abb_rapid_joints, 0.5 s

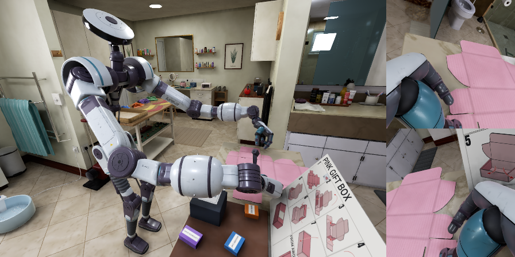R joints 62 23 -31 55 76 -65 25, 884 -137 59, -25 76 -60, 94 5 -34, 16, tips 21 33 153, 23 83 155, 9 54 93. L joints 59 28 -24 56 75 -67 23, 875 250 58, -18 -78 -61, -94 -4 33, 15, tips 21 -33 153, 23 -83 154, 8 -54 93. Torso joints 537. Base. Camera 835 -812 585, -34 86 -38, 93 36 -3
T_ROB_R: MoveAbsJ [62.5,22.6,-31.2,54.9,75.5,-65.2,25.0], vmax, fine, tool0;
T_ROB_R: g_MoveTo 15.6;
T_ROB_R: Set_thumb [21.1,32.8,152.9];
T_ROB_R: Set_index [22.7,83.0,154.9];
T_ROB_R: Set_middle [8.6,54.5,92.8];
T_ROB_L: MoveAbsJ [59.0,28.0,-23.9,56.1,75.2,-67.3,23.0], vmax, fine, tool0;
T_ROB_L: g_MoveTo 15.4;
T_ROB_L: Set_thumb [21.3,-32.7,153.0];
T_ROB_L: Set_index [23.2,-82.6,154.5];
T_ROB_L: Set_middle [8.4,-54.3,93.1];
Set_torso [537.3];
Set_base [0.0,0.0,0.0];

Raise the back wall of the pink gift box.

T_ROB_R: MoveAbsJ [62.8,20.8,-30.7,49.3,76.1,-63.7,20.4], vmax, fine, tool0;
T_ROB_R: g_MoveTo 15.7;
T_ROB_R: Set_thumb [21.1,32.6,152.9];
T_ROB_R: Set_index [22.2,82.9,154.2];
T_ROB_R: Set_middle [8.5,54.5,92.9];
T_ROB_L: MoveAbsJ [59.0,26.5,-23.6,51.6,75.5,-65.7,19.1], vmax, fine, tool0;
T_ROB_L: Set_thumb [21.4,-32.5,153.0];
T_ROB_L: Set_index [23.0,-83.1,154.5];
T_ROB_L: Set_middle [8.3,-53.6,92.8];
Set_base [0.0,-0.1,0.0];
